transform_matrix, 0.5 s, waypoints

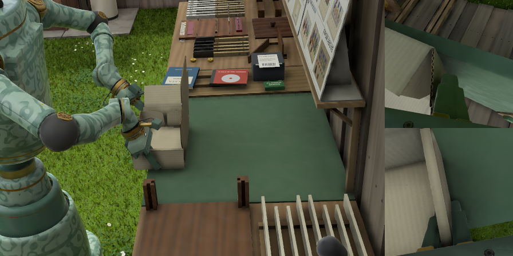R 505 -143 819, 42 1 -91, -1 -100 -2, 9. L 458 127 843, 73 -39 -56, 30 92 -26, 0. Base. Camera 731 -1510 1759, -7 86 -51, 100 4 -7
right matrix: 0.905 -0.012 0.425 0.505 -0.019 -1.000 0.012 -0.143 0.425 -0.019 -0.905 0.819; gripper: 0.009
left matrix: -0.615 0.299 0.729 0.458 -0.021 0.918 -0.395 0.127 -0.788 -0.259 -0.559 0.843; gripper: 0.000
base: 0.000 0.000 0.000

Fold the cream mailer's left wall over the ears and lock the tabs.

right matrix: 0.909 -0.001 0.418 0.504 0.001 -1.000 -0.004 -0.144 0.418 0.004 -0.909 0.810; gripper: 0.007
left matrix: -0.800 0.035 0.599 0.499 -0.170 0.944 -0.283 0.104 -0.575 -0.328 -0.749 0.913
